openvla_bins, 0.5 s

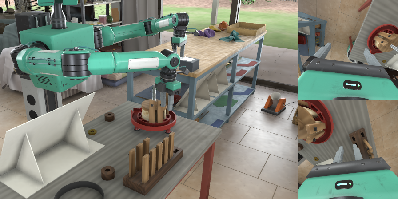R 75 27 1281, -2 91 41, 66 32 -68, 32. L 164 -236 1664, -2 92 40, -44 35 -83, 110. Base. Camera 768, 2 -91 -41

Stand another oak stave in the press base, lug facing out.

139 176 63 128 84 109 74 128 128 128 128 128 128 255 128 128 128
